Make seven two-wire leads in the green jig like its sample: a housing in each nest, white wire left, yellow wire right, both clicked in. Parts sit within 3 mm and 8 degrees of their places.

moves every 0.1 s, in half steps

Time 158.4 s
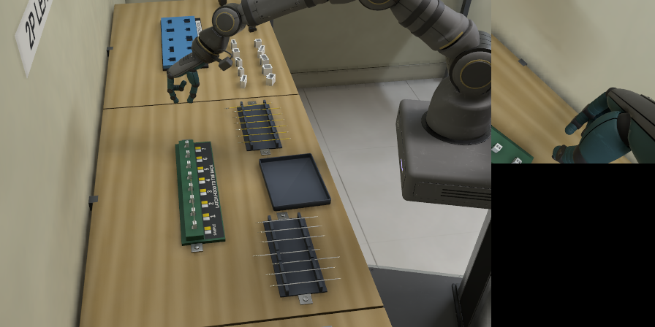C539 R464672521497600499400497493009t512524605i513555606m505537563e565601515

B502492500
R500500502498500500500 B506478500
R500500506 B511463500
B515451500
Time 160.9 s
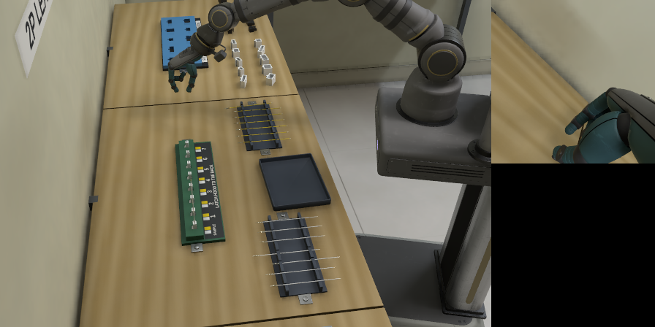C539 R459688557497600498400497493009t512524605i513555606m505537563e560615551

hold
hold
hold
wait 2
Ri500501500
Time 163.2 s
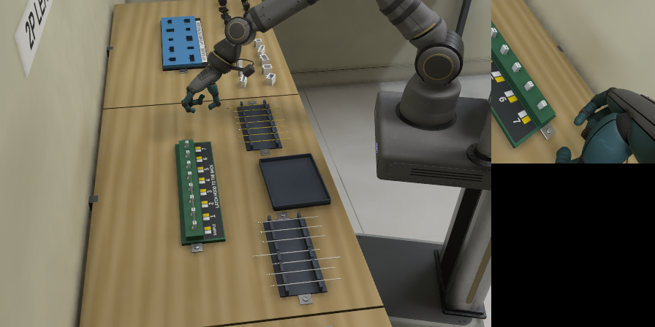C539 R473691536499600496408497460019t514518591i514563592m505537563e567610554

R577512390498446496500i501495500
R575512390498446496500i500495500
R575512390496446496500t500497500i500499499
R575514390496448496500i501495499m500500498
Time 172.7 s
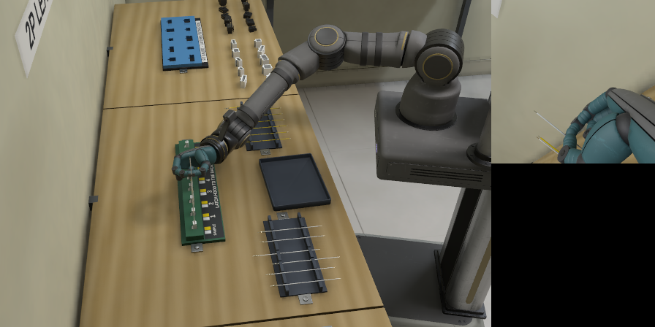C539 R473679460514487402401503486000t514533590i516541591m505537557e549658556

R498506498
R500508500
R500508502
R500510502
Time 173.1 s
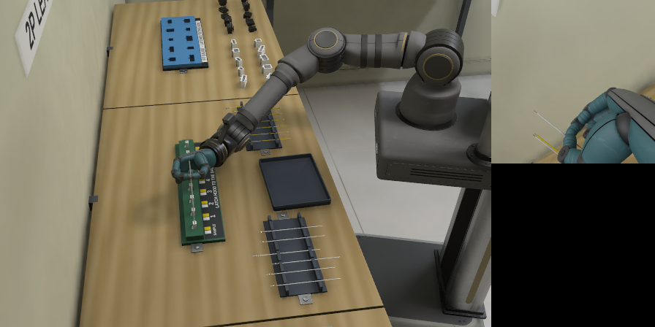C539 R473681460514486402401503486000t514533590i516541591m505537557e548659555

hold
hold
hold
hold
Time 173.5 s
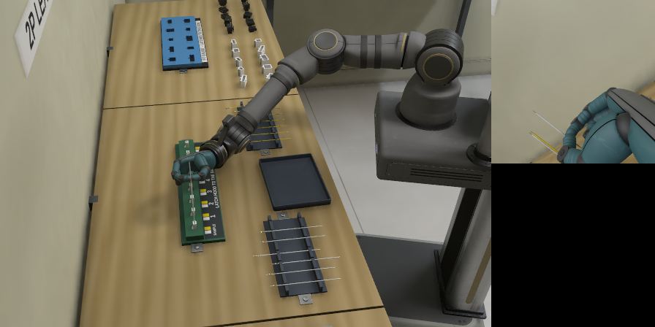C539 R473682460514486402401503486000t515533590i516541592m505537557e548659554

hold
hold
R502504502
R502510502
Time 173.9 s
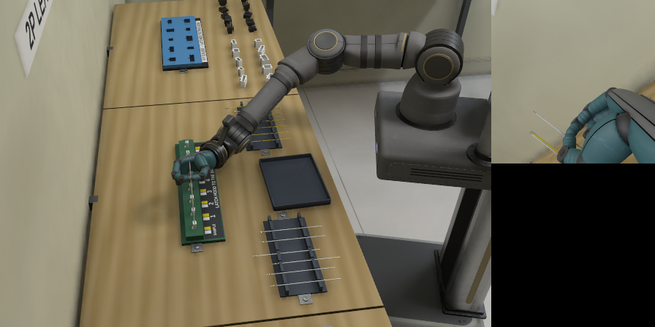C539 R473682460514486402401503486000t515533590i516541592m505537557e548659554

R500516502
R500518500
hold
hold
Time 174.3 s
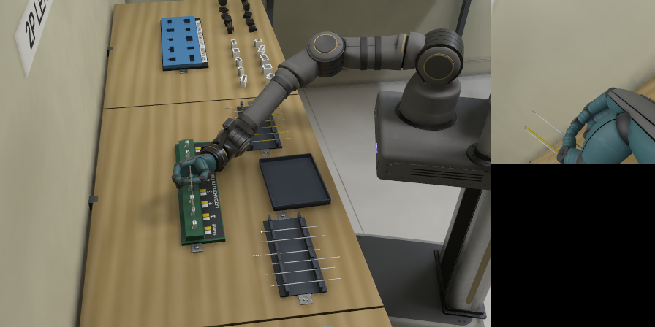C539 R473684460514486402401503486000t515533590i516541592m505537557e548661554

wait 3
R500508502
R500510502
R500512500
R500512500
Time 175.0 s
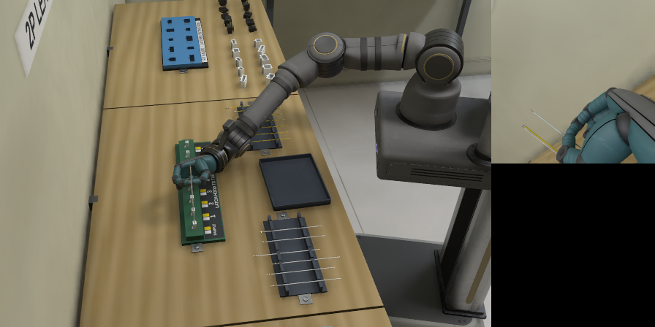C539 R473685460514486402401503486000t516533591i516542592m505537557e548661553

Rm500500501
R500508502
hold
hold
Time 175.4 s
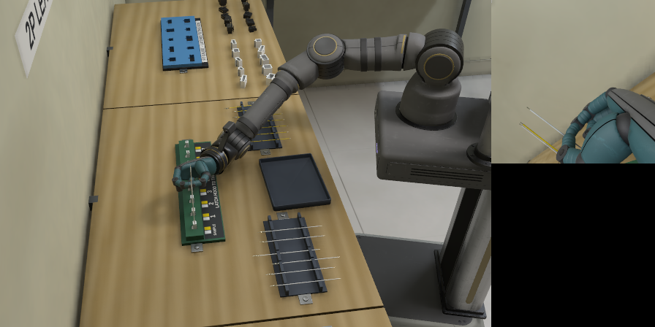C539 R473686460514486402401503486000t516533591i516542592m505537558e548662553

hold
R500500502t499504498i500497498
Rt500501499i500499499
Rt500499500i500501500
Rt500498500
Rt500497500i500502501
Rt500495500i499507500m500500501
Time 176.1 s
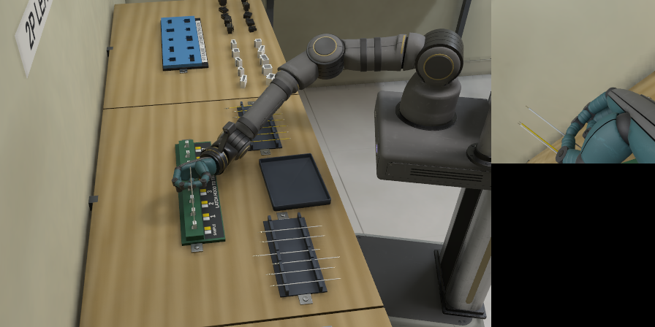C539 R473686460514486402401503486000t515531591i516543592m505537558e548662553

R500492502t500493500i499510500m500500502
R502488500t499496500m500499503
R502486500t499499500
R504486500m500500502
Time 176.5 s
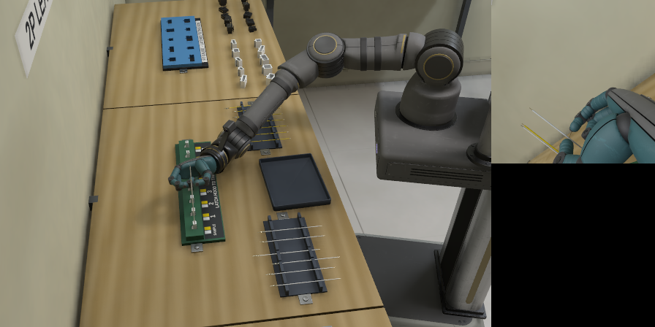C539 R473685460514486402401503486006t515526591i515552592m505536561e548661554

hold
R502492500
hold
Rt500503500i500497500
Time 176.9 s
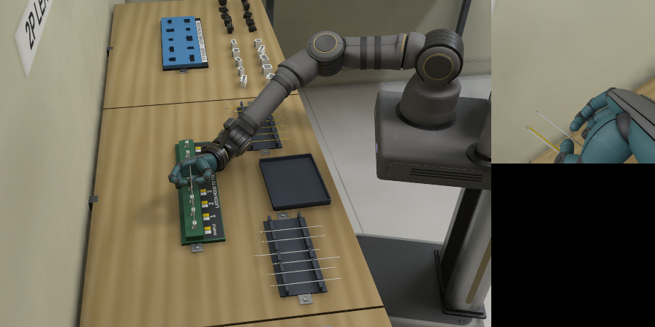C539 R473684459514486402401503486006t515527590i515553592m505537562e548661554

Rt500505500i500495500
R500500502i500495500
Rt500503500i501495500
Rt500502500i501495500
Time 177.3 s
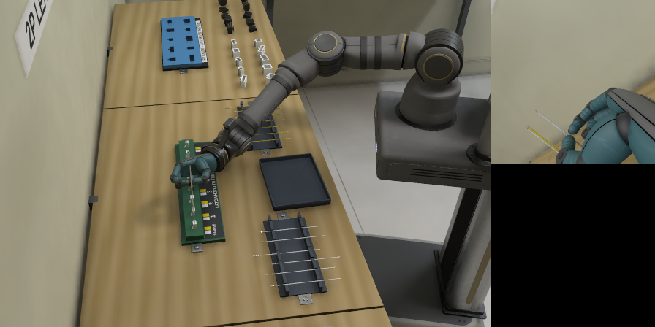C539 R473684460514486402401503486000t515531591i515547592m505537562e548661554

Rt500502500i501495499
Rt500503500
Rt500504500
Rt500502500
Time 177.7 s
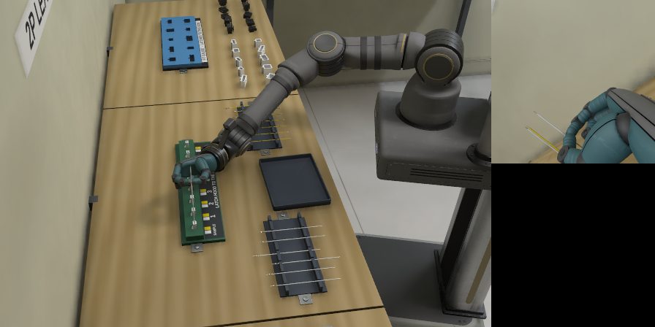C539 R473684460514486402401503486000t515534591i516543592m505537562e548661554

Rt500501499i500498499
Rt501502498i501496498m500500497
hold
Rt501503498i501496497
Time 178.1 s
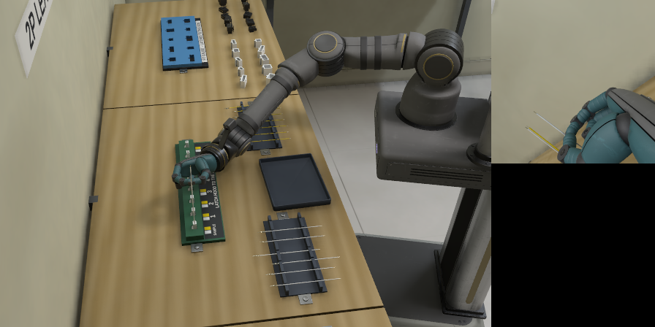C539 R473684460514486402401503486000t515534590i517543592m506537561e548661554

Rt500504498m500500497
Ri500495497
Rm500500497
Rt500505497i500494497m500500497
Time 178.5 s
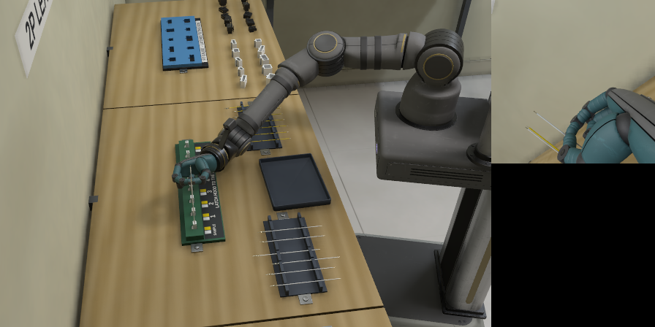C539 R473684460514486402401503486000t515534590i517543591m506537557e548661554

R500502502t501506497i501493496
R500508502t501507496
R502512502t502508496i502492495
R502516500t501509495
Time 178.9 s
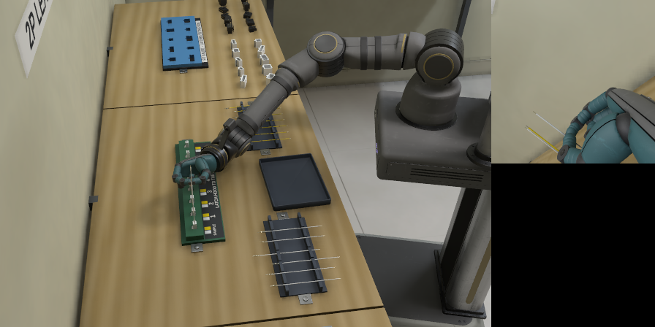C539 R473684460514486402401503486000t515533591i516542592m506537555e548661554

Ri502492494m500501500
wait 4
R500504502t500505497i501496497
R500500502t499500500i500499500
Rt500499500i500501500
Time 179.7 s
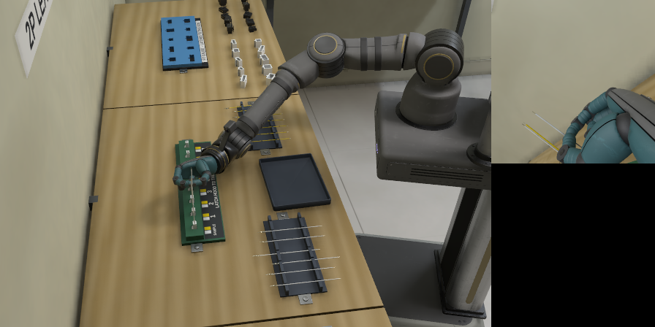C539 R474685460514486402401503486000t515533591i516542592m506538555e548662554

R500500502t500498500i500502500
R501496514500498500500t500497500i499503500
R504494530502496500500t500495500i499507500m500500502
R511496559510488503500t500494500i499509500m500501503
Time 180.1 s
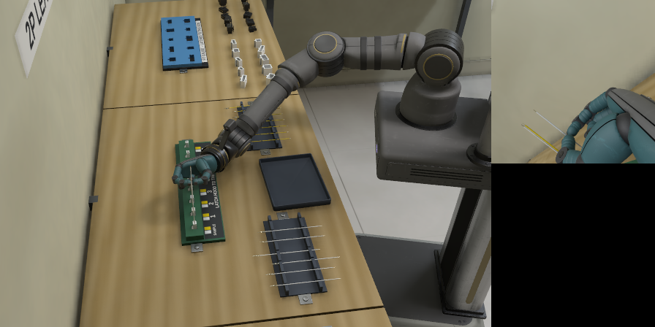C539 R474685461515487402401503485000t515530591i516546592m506538555e549661555

R517500584522476506500t500496500m500499505
R528502605535462513500
R535506615547450518500i500501500m500499504
R540508624552442522500
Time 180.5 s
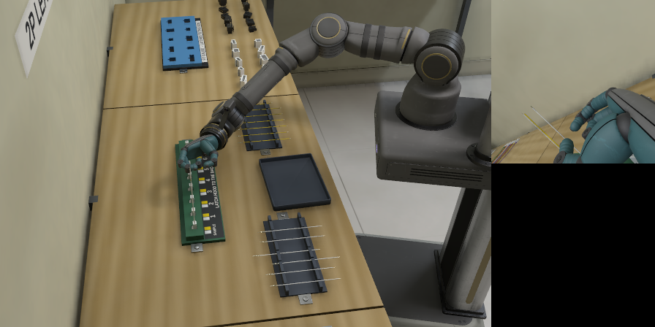C539 R478686477532505406405501468006t515526591i515553592m506537560e550650560

R544510624554438526500
R546512624554436532500m500500501
R546512622551436538500
R548512622547436542500
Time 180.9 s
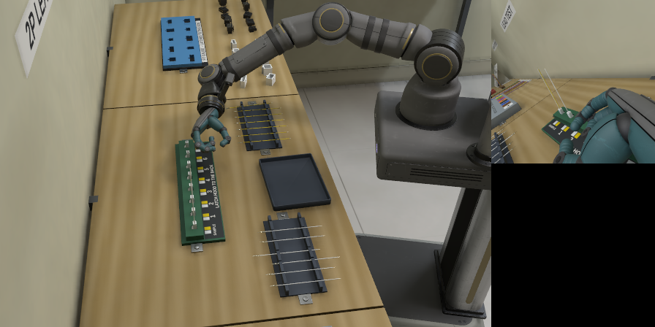C539 R486689496556535425420501440006t515526591i515553592m506537562e551644560

R548512622543436546500
R550512622538436549500
R552512623534436553500
R554512623528436556500
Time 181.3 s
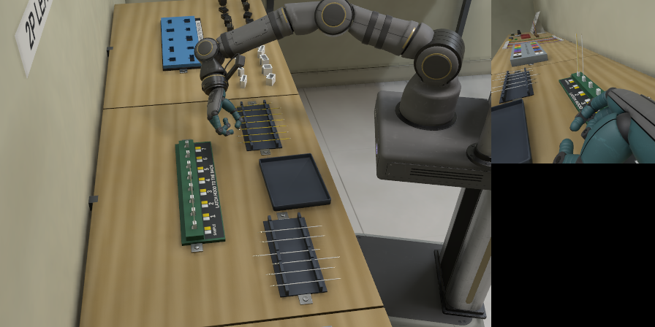C539 R495693517563567460446501416006t515526591i515553592m506537562e552639561

R556514623521436558500
R556516623517436560500
R556516623513438559500
R557516621507440559500
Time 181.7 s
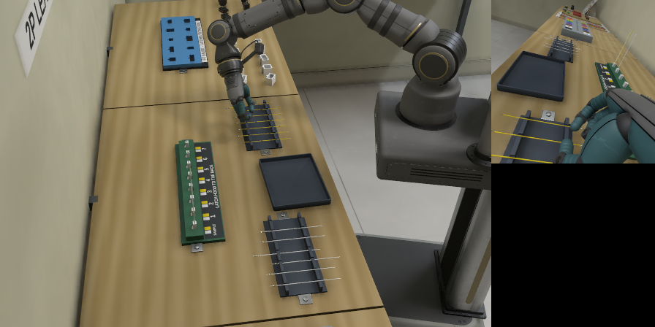C539 R503696539545589490479500402006t515526591i515553592m506537562e560627568

R553514613502442556500
R543512590498454544500
R531508565499468532500
R515504535499482516500
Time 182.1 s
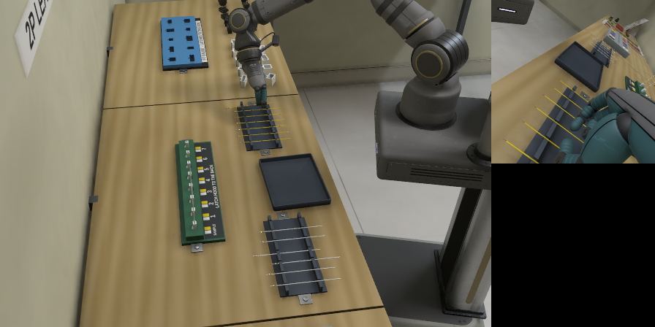C539 R512699559515599502512500401006t515526591i515553592m506537562e569620575

R507502517
hold
hold
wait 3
R498500498
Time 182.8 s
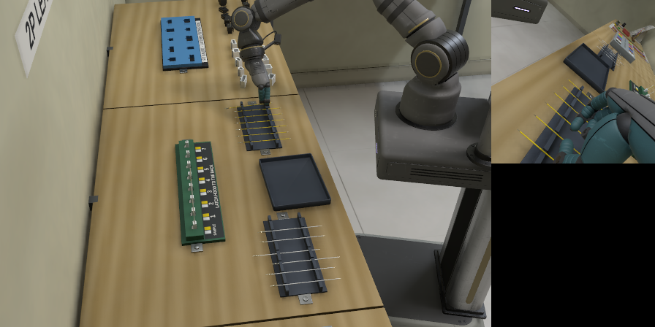C539 R512700561512599502516500401006t515526591i515553592m506537562e570620576

hold
hold
R500500500
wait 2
R500510506
R499522512
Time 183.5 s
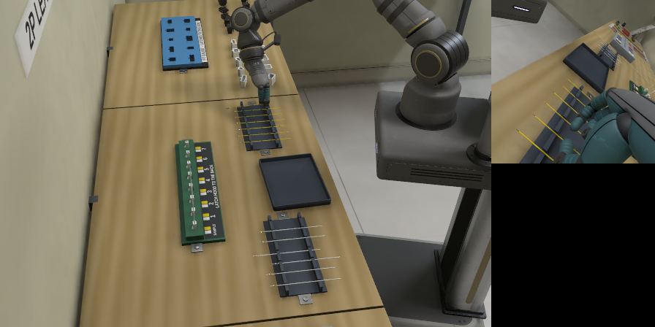C539 R512700560512599502516500401006t515526591i515553592m506537562e569620576

R497538518
R497546518500500502500t500502500i500497500
R497540514t500505500i501495500
R499526508i501495500
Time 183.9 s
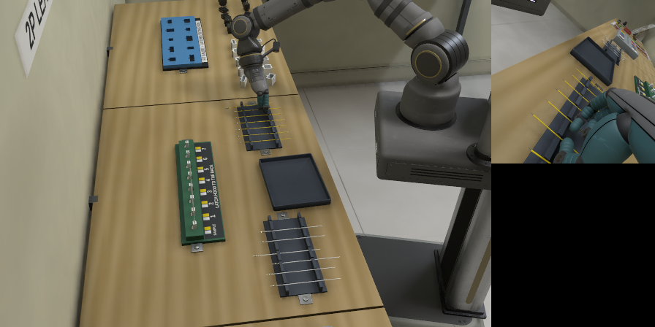C539 R512706563511599502516500401004t515527591i515551592m506537562e568624578

R500512504i501495500
R500506500i500495500
Rt499502501i500495500
Rt500503500
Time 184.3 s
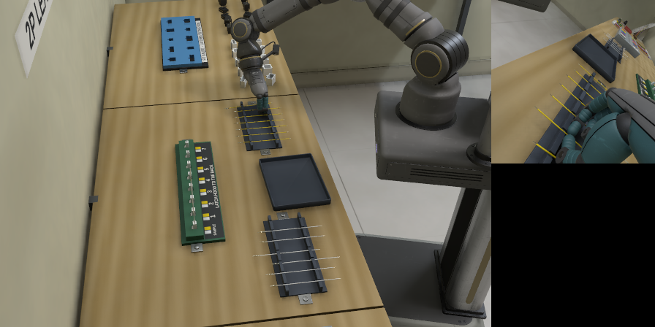C539 R511709564511599502516500401000t515531591i516544592m506537562e567625578

Rt500504500
Rt500500499
Rt501502498i501497498
Ri501496498m500500497
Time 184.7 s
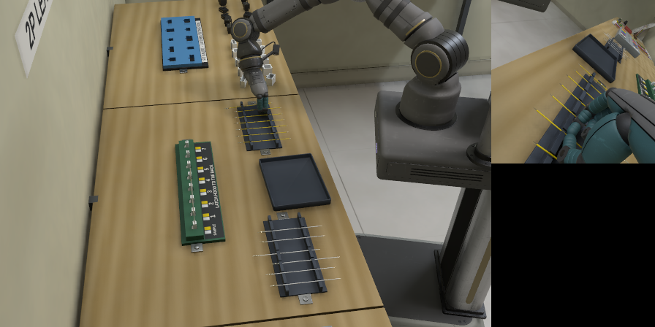C539 R512709563511599502516500401000t514533591i516543592m506537562e567625578

Rt500501499i500497498
Rt500502500
R502490502t500502499m500500497
R500480502t500503499i500497498
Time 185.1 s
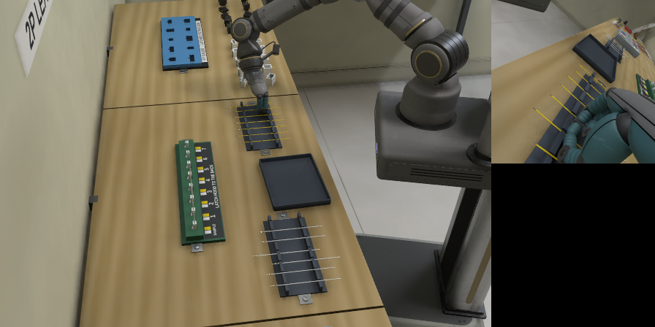C539 R512709563511599502516500401000t515533590i516542591m506537559e567625578

R500470500t500502499m500500497
R500468500i500498499
R500478500
R500488500t500501500m500500501
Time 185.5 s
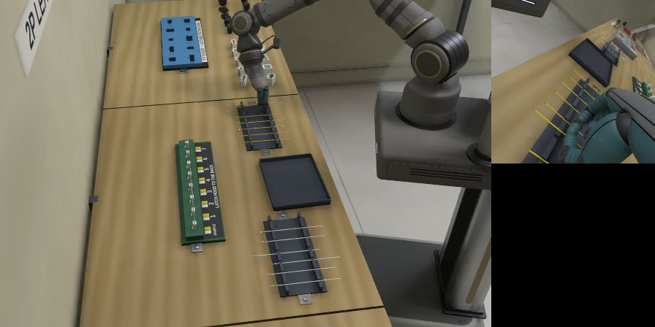C539 R512704564511599502515500401000t515533590i516542591m506537556e568623577

hold
hold
hold
R500488500t501503499i501496498
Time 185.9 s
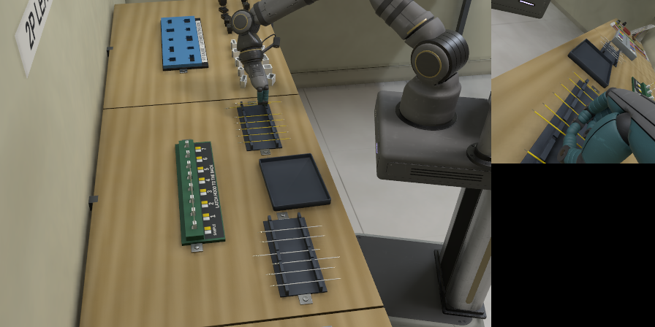C539 R512703563511599502516500401000t515533590i516542591m506537557e569623577

R500476500500502498500m500500499
R497456492500506496500
R490444477501512490500t500504498
R476444450502524476500
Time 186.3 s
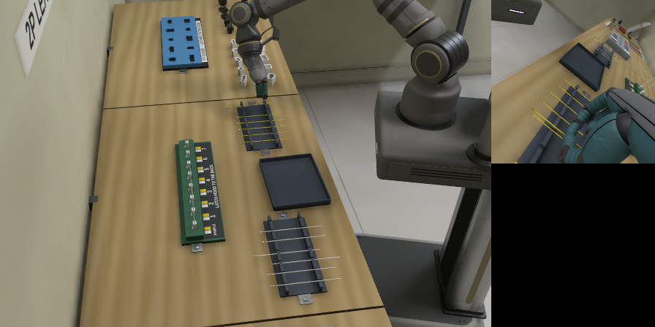C539 R511697562513599502513500401000t515533590i517542592m506537556e569620576

R464454423501536462500
R456468400500546450500
R451476388496552446500
R449480384492556443500
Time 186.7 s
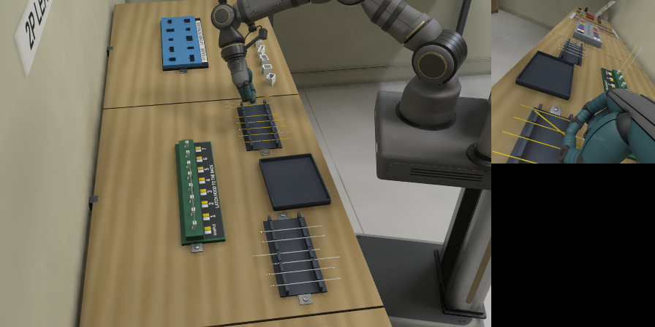C539 R504690544541591494484500401000t515533590i517542592m506537556e562625569

R449482384487556443500
R449482386482558444500m500500501
R451484386478558446500
R451484386472558448500
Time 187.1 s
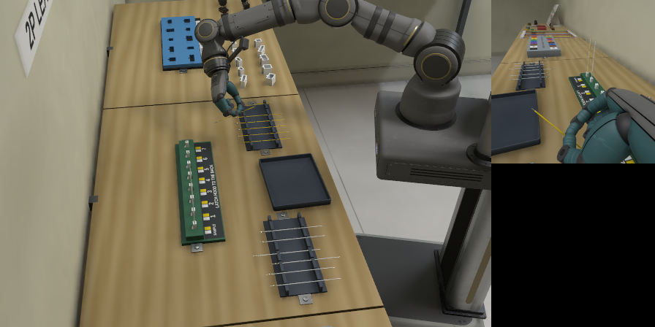C539 R496686524562571468453501412000t515533590i517542592m506537557e554635562

R453484388468558449500m500500501
R453484388464560453500
R455484388459560457500
R457486388455560460500
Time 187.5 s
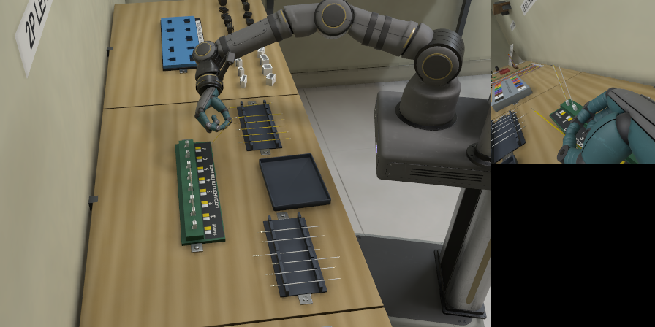C539 R488683503562543434426501432000t515533590i517542592m506537558e551640559

R457486388453560462500
R459486386451560466500
R459488382450560470500
R460496370450558476500
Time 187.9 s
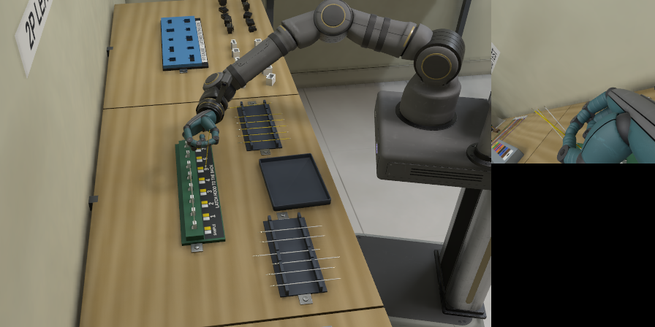C539 R480679482539509409408502461000t515533590i517542592m506537558e551643561

R465504365451554482500
R473508385461544487500
R480506420473532492500
R489502459486518495500
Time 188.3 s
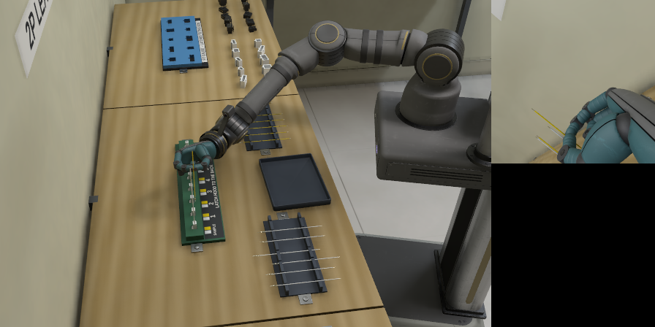C539 R474679464518487403402502481000t515533590i517542592m506537558e549655557

R495500484
R500498496498504500500
Rm500500499
R500498502
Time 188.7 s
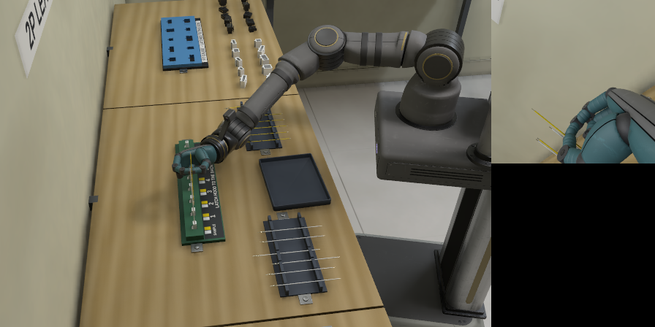C539 R473679462514484402401503485000t515533590i517542592m506537557e549658556

Rm500500498
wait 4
R502498502
hold
hold
hold
